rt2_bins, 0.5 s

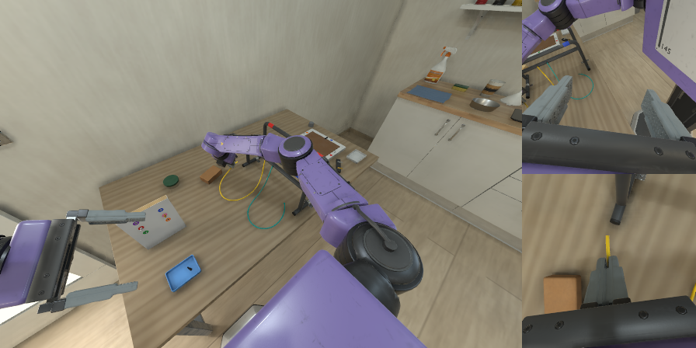R 684 -328 78, 20 -38 -90, -88 -47 0, 3. L 324 47 380, -29 -84 -47, -82 47 -33, 94. Camera 112 -50 670, 53 -43 -73, -63 -78 0

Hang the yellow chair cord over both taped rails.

0 120 126 149 131 126 125 255 128 128 128 128 128 128 0
